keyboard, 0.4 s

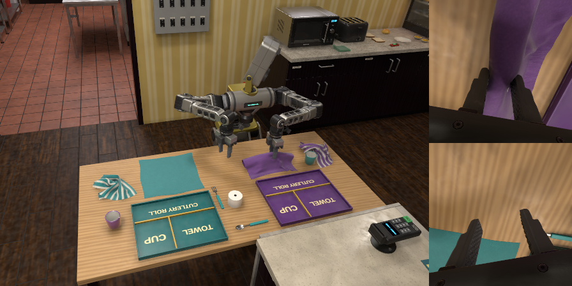R 96 1036 1359, 0 100 0, 67 -1 -74, 50. L 366 1111 1451, 2 100 -5, 29 -5 -96, 29. Base. Camera 1178, 2 58 81, 100 -4 0

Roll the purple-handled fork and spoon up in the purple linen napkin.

L> d23 r31 s14 k6 l2 x4
